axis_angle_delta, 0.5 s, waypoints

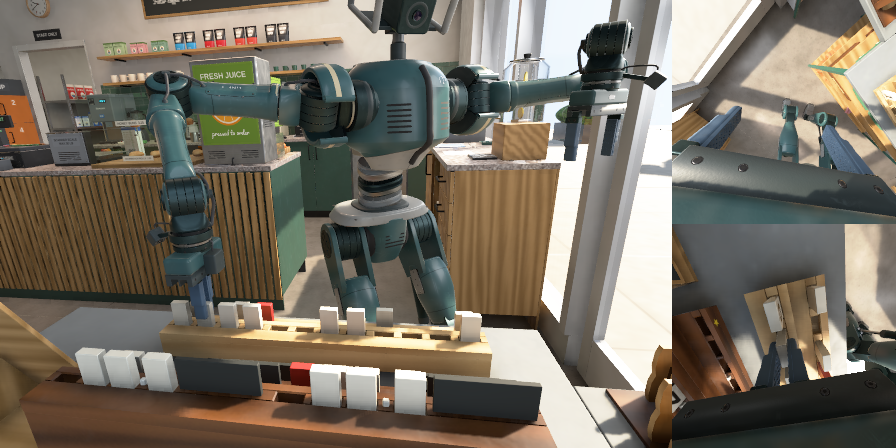R 213 -537 82, 0 0 -100, -83 56 0, 11. L 373 238 307, 0 0 -100, 0 -100 0, 110. Base. Camera 839 -545 414, -87 38 -30, 42 91 -5

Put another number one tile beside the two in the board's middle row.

right position: 0.9 -0.2 5.3; rotation: -0.21 -0.89 -0.42 0.1; gripper: 0.0
left position: 0.0 0.0 0.0
base: 0.0 0.0 0.0
